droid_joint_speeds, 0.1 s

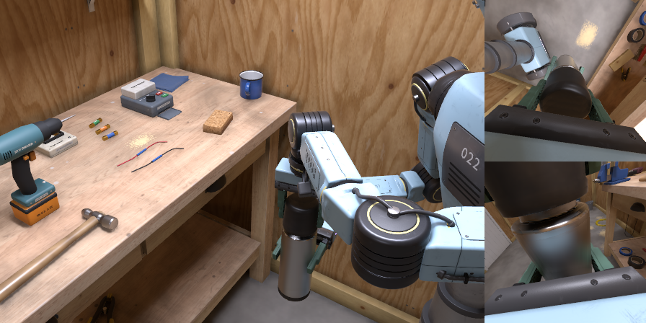R joints -25 10 2 121 -102 48 -70, 350 -134 -10, 65 73 -21, 74 -67 0, 72. L joints 85 -11 -89 83 -95 91 150, 337 -152 100, -1 0 -100, 83 -56 -1, 72. Torso joints 314. Camera 617 541 728, -18 -81 -56, -98 21 1

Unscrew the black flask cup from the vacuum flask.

[0.00, 0.00, 0.00, 0.00, -0.01, 0.00, 0.00, 0.43, 0.01, 0.01, 0.03, 0.00, 0.04, 0.02, 0.14, 0.43, 0.000]
